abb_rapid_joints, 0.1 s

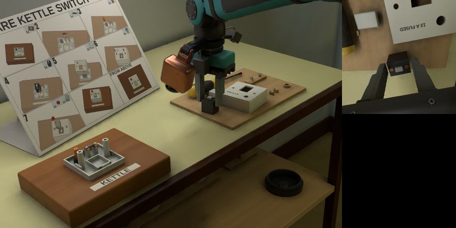R joints 19 5 106 0 69 -117, 660 -201 45, 0 0 -100, -99 -14 0, 40. Camera -66 643 577, 64 -62 -46, -72 -70 -5
MoveAbsJ [18.6,5.4,105.8,0.1,68.5,-116.5], vmax, fine, tool0;
g_MoveTo 40.4;

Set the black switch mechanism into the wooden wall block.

MoveAbsJ [18.6,5.4,105.7,0.2,68.6,-116.5], vmax, fine, tool0;
g_MoveTo 29.7;
